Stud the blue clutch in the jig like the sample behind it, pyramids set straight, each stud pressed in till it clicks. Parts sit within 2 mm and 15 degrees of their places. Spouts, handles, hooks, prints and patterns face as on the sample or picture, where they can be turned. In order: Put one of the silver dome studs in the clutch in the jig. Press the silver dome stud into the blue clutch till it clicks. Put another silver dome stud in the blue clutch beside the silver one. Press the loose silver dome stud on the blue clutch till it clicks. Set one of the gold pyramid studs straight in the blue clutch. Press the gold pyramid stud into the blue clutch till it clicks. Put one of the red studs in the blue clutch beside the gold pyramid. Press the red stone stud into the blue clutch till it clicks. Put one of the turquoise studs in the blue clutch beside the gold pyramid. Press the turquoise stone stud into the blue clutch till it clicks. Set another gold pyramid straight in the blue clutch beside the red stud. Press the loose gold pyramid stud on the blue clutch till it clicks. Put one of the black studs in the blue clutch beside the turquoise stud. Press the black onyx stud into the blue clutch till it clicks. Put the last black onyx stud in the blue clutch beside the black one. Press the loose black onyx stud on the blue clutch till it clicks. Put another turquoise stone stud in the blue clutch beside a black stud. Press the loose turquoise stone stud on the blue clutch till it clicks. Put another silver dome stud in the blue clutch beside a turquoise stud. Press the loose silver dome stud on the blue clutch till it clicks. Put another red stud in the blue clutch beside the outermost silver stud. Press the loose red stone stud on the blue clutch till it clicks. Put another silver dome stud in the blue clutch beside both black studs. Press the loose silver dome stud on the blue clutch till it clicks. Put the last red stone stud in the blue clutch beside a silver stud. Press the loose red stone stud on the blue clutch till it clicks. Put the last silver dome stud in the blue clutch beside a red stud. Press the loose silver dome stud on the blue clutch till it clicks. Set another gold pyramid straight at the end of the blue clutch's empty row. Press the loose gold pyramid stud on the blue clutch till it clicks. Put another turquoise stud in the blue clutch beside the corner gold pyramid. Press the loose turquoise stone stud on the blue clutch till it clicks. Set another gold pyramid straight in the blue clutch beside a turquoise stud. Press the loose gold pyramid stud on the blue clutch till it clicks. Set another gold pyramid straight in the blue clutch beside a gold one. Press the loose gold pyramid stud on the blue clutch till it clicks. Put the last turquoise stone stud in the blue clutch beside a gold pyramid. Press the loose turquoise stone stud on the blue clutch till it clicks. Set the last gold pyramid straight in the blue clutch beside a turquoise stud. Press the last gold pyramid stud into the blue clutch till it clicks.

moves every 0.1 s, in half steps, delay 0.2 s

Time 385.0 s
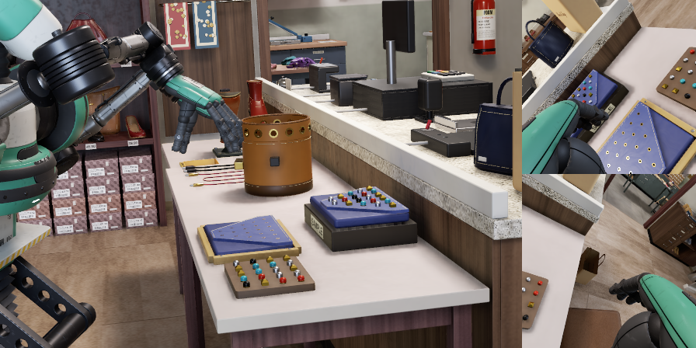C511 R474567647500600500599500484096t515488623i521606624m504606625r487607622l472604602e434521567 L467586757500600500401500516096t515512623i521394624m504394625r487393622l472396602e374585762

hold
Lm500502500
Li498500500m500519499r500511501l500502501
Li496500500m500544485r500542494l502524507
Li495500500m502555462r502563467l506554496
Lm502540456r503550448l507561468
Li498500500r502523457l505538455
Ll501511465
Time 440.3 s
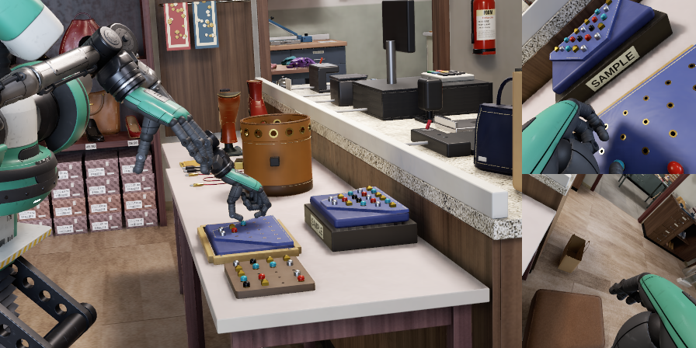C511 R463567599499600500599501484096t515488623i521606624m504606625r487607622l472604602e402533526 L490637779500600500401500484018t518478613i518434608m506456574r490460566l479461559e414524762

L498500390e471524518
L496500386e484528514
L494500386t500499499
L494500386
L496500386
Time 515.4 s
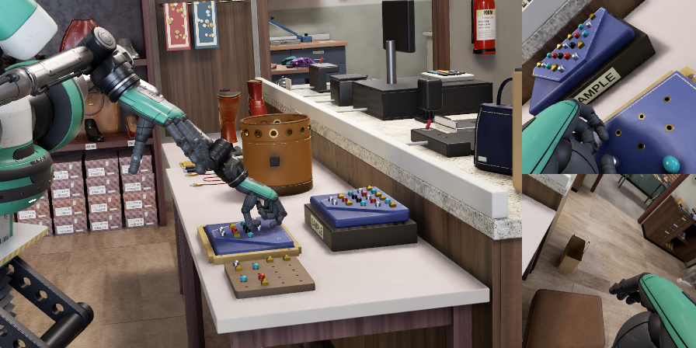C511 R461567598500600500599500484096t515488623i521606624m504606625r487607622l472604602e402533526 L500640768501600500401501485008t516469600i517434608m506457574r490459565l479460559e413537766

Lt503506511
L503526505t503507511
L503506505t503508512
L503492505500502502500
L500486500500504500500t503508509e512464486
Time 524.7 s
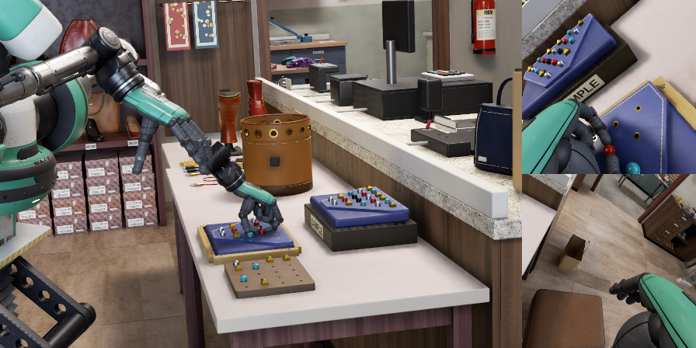C511 R463568599499600500599501484096t515488623i521606624m504606625r487607622l472604602e402533526 L498641758500600500401500484007t519469607i519440608m506455563r490457556l478458551e414533765

L504482501m500500506l500502505
L510484504m500500506l500501504
L515490505m500501505r500500502
L518500503r500500502l501500502
L516508503m500500502r500500502
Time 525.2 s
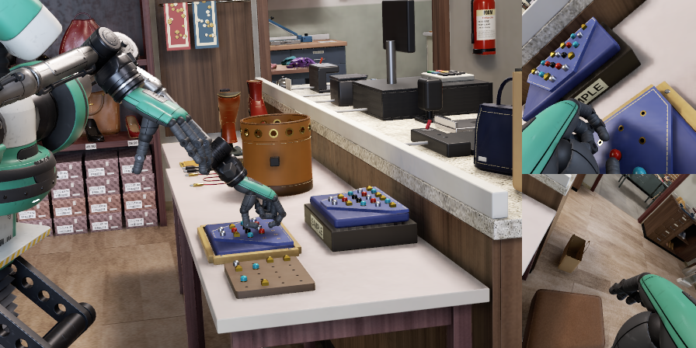C511 R462568599499600500599501484096t515488623i521606624m504606625r487607622l472604602e402533526 L500638758500600500401500484012t518472607i518434608m506456571r490459562l478461556e415530763

L508516501r500500502l501500502
L500528500r500500502
L496542501
L495548503500500500500l500500501
L499544506t501502504
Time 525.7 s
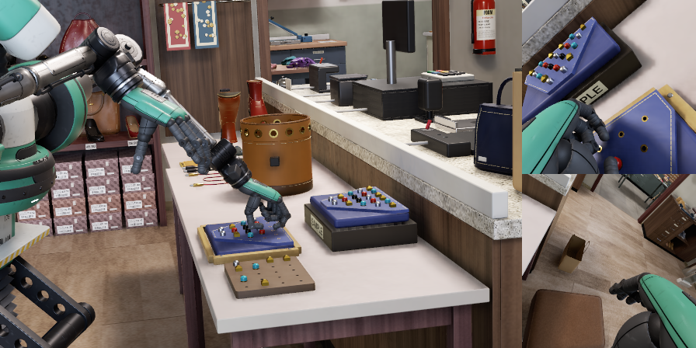C511 R462567598500600500599500484096t515488623i521606624m504606625r487607622l472604602e402533526 L502639758500600500401500484011t517471605i518434608m506457574r490459565l479461559e418532763

hold
Lt501505509
Lt502505510
L503534507t502506511
L505516507t502507512
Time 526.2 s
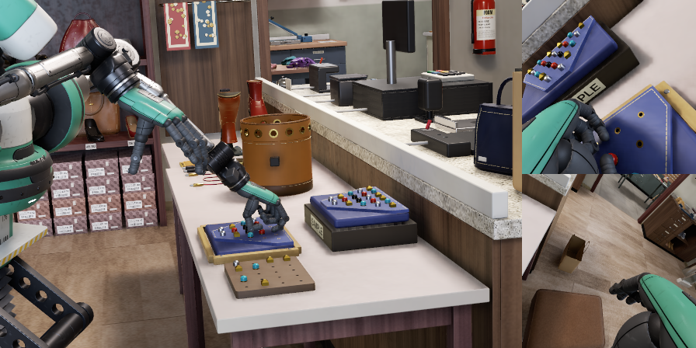C511 R461567598500600500599500484096t515488623i521606624m504606625r487607622l472604602e402533526 L501641758501600500401501484009t516469599i518434608m506456574r490459566l479461560e418535764

L507496505
L504488503t502507509
L497484495t501506507
L488484476t501504504
L479484452t501502502
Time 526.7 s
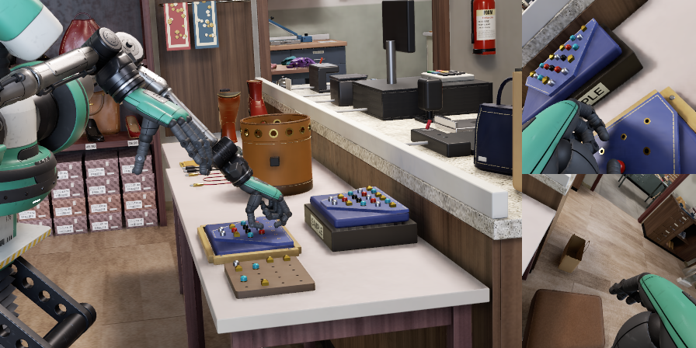C511 R463568599499600500599501484096t515488623i521606624m504606625r487607622l472604602e402533526 L503638758500600500401500484013t517474609i518434608m506456574r490459566l479461560e419530762

L471490426t500496496e471510516
L468496412t499495495e477518515
L465500401t499496495e486524512
L464500399
L462500397
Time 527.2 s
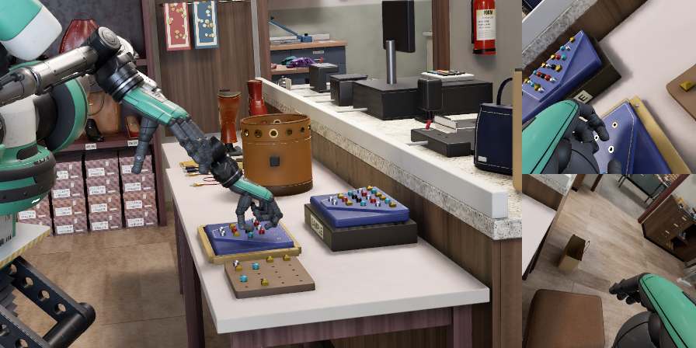C511 R462567599499600500599501484096t515488623i521606624m504606625r487607622l472604602e402533526 L496635743501600500401501484013t518473608i518434608m506456574r490459566l479461560e413531765

L464500397500502500500e496558512
L466502407e507552505
L468504420e532514491
L474512433e552486478
L480522446500500500500
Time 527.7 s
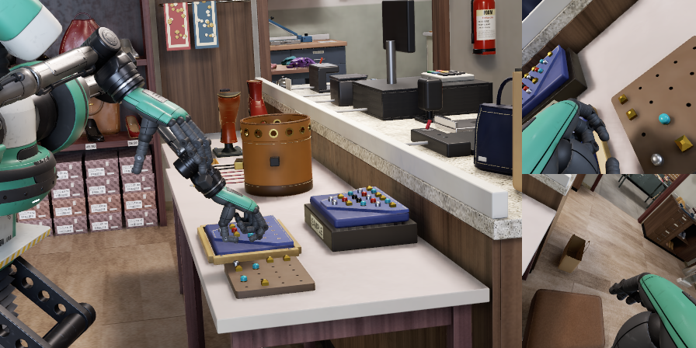C511 R462568599499600500599501484096t515488623i521606624m504606625r487607622l472604602e402533526 L487636718501600500401501484012t518472607i518434608m506456574r490459566l479461560e411543768

L487530466
L495524483
L499514496
hold
hold
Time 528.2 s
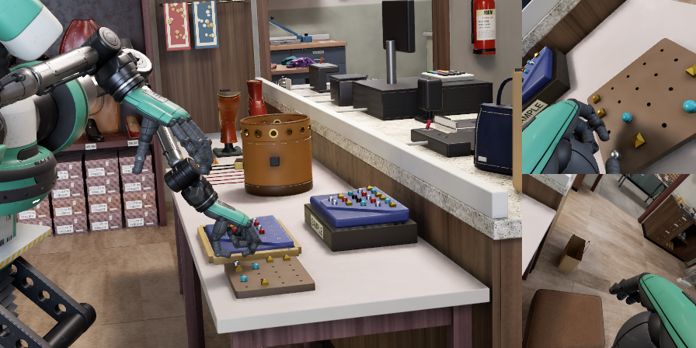C511 R463568599499600500599501484096t515488623i521606624m504606625r487607622l472604602e402533526 L484641708501600501401501484012t518472607i518434608m506456574r490459566l479461560e423540762

hold
L499512504
L499522506500500502500
L499522504
L500514502
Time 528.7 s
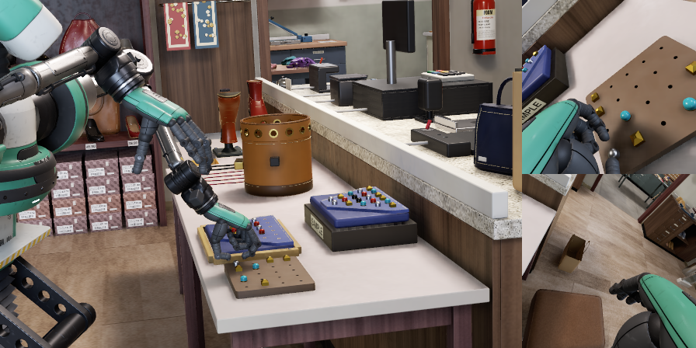C511 R462568599499600500599501484096t515488623i521606624m504606625r487607622l472604602e402533526 L484643709500600500401501484012t518472607i518434608m506456574r490459566l479461560e424541762

L500508500
hold
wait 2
Lt500496500i500505500
hold
Li500505500
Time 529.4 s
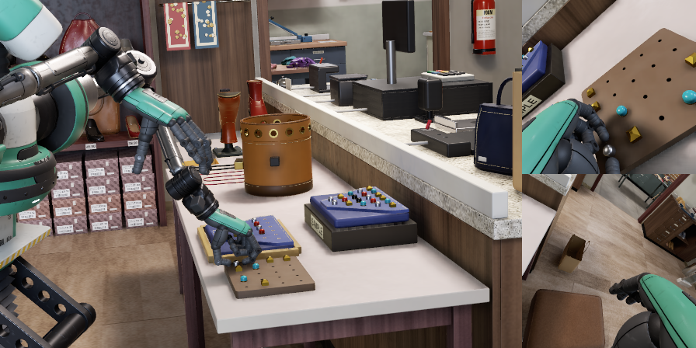C511 R462568599499600500599501484096t515488623i521606624m504606625r487607622l472604602e402533526 L484645709500600500401500484012t518472607i518435608m506456574r490459566l479461560e426541761

Lt500497500i501505500
Li501505500
Lt500498500i501505500
Lt500501499i500501499
Lt500498498i500503498m500500498r500500498l500499498
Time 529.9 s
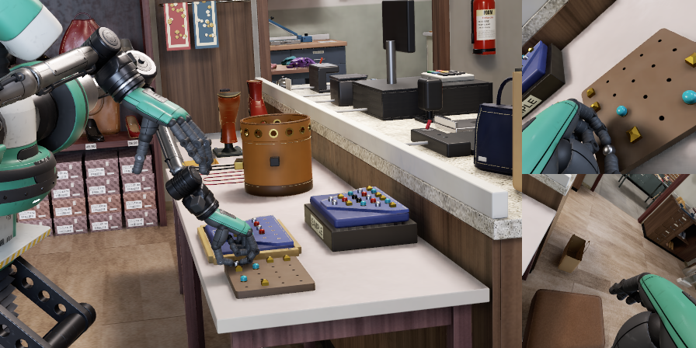C511 R463568599499600500599501484096t515488623i521606624m504606625r487607622l472604602e402533526 L484645709500600500401500484003t518467607i519442608m506456574r490459566l479461560e426541761

Lt501495496i501505496m500500497r500500497l501500497
Lm500500497l501499497
L500496500t500494498i501507497m500500497r500500497l501499497
L500490500t500496498i501506497m500500497r500500497
L500476502t500498499i501505498m500500497l500500498
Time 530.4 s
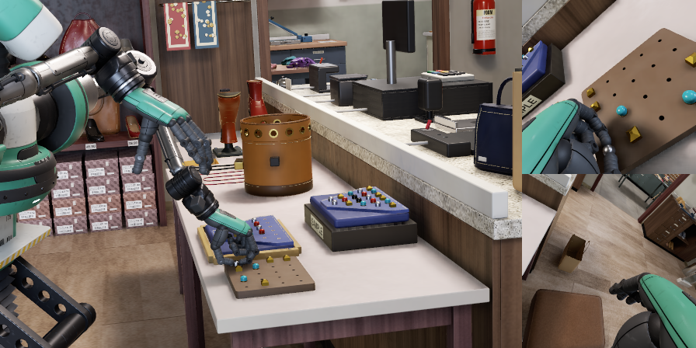C511 R463568599499600500599501484096t515488623i521606624m504606625r487607622l472604602e402533526 L484645709500600500401500484002t518466606i519442608m506456571r490459563l479461557e426541761

L501462504i501504498m500500497r500500497l500500498
L509454520r500499498l500499498
L517454545l500499499
L524464553500500498500e400586542
L525482549e400626530
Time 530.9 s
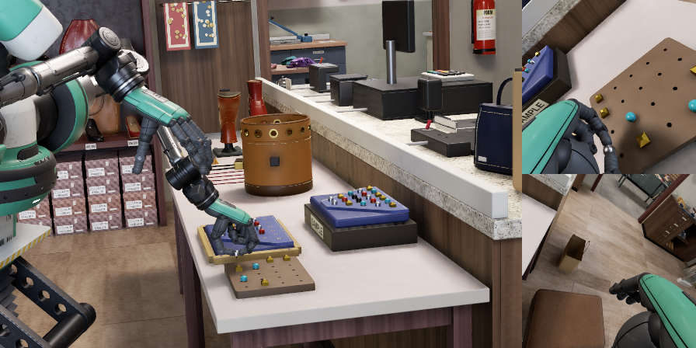C511 R463568599499600500599501484096t515488623i521606624m504606625r487607622l472604602e402533526 L484640710500600500401500484002t518466606i519442608m506456567r490459560l479460554e420541764

L521496548500500500500i501505498
L520498550t500497498i501506497m500499498r500499499
L525500561r500499498l500499499
L532500576t500496498m500499498l500499498
L537500585m500500498r500499498
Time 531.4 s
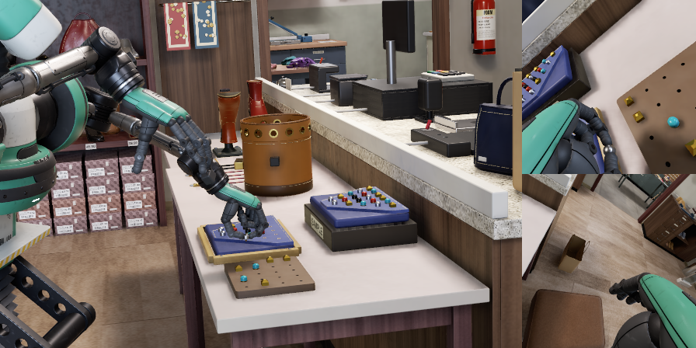C511 R462568599499600500599501484096t515488623i521606624m504606625r487607622l472604602e402533526 L490634724500600500401500484002t518466606i519442608m506456566r490458559l479459553e400562770

L535500587500500498500t500495498i501507496
L531506574m500500499
L523514556
L515518535
L507518517
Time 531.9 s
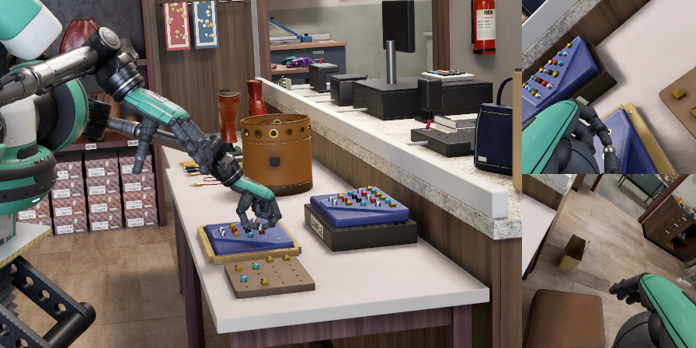C511 R462568599499600500599501484096t515488623i521606624m504606625r487607622l472604602e402533526 L498635744500600500401500484003t518466606i519442608m506455563r490457556l478458551e396565770

L501512504
hold
hold
hold
hold
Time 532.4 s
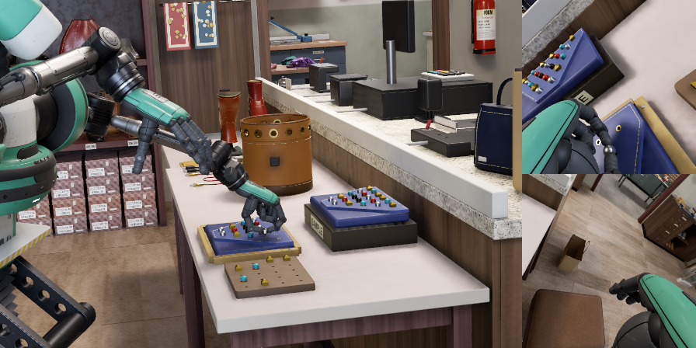C511 R463568599499600500599501484096t515488623i521606624m504606625r487607622l472604602e402533526 L500638748500600500401500484003t518466606i519442608m506455563r490457556l478458551e398564770

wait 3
L498500502
L495502503
L495504503
L498506502
L500510500
L500514500
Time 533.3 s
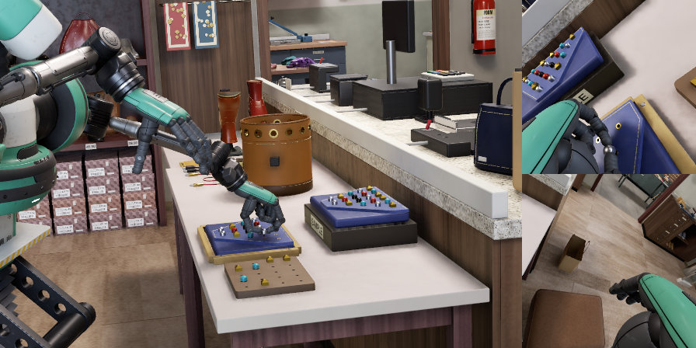C511 R463568599499600500599501484096t515488623i521606624m504606625r487607622l472604602e402533526 L499639749500600500401500484003t518466606i519442608m506455563r490457556l478458551e397564770

hold
hold
hold
Lt501496499i501506497
L500498500t500499500i500502499
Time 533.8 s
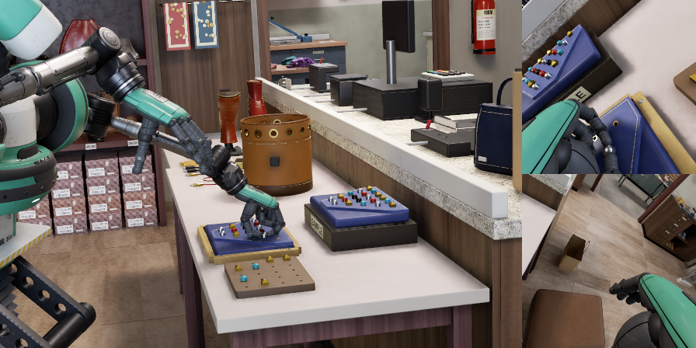C511 R463568599499600500599501484096t515488623i521606624m504606625r487607622l472604602e402533526 L499641749500600500401500484003t518466606i519442608m506455563r490457556l478458551e398564770

Lt500501500i500499500
Lt500502500
Lt500502500i500498500
L500498500t500503500i500497500
L500492500t499505500i499493500m500500502r500501501l500501501
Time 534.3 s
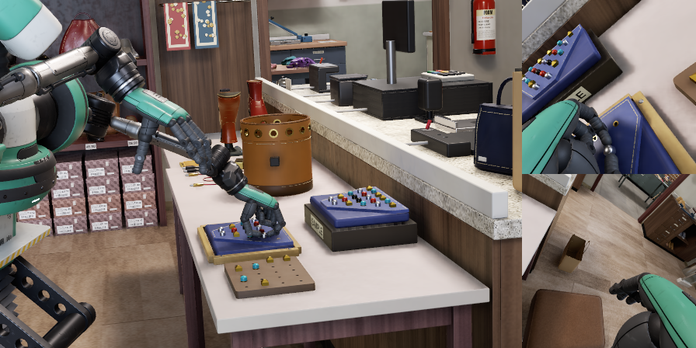C511 R463568599499600500599501484096t515488623i521606624m504606625r487607622l472604602e402533526 L499641749500600500401500484005t518468607i519441609m506455563r490457556l478458551e398564770

L500484500t500503500m500501506r500500503l500500503
L506482501t500501500i499496499m500500506r500502505l500501503
L514488502m500500506r500501503l501503504
L520496503m500500505r500503504l501502505
L518504503m500501504r500502504
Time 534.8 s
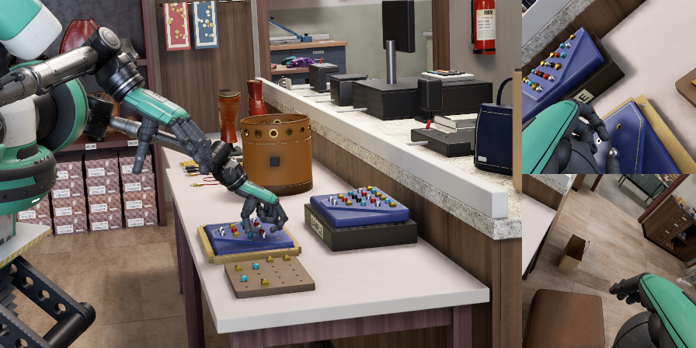C511 R462568599499600500599501484096t515488623i521606624m504606625r487607622l472604602e402533526 L500638749501600500401501484012t518472607i518434608m506456569r490458560l478459554e398564770

L510514504e547434498
L501520504m500500502l500500502e552422492
L493536505500500502500r500499501
L491548505r500499501
L493548505r500499501
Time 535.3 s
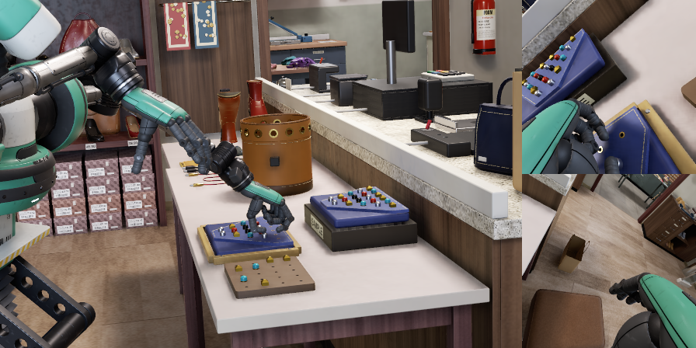C511 R462567599500600500599500484096t515488623i521606624m504606625r487607622l472604602e402533526 L503639749501600500401501484011t518471605i518434608m506457574r490461564l479461559e407551769

L497542508t501504507
Lt502505510
Lt502507511
Lt503508513
L500524514t503509513
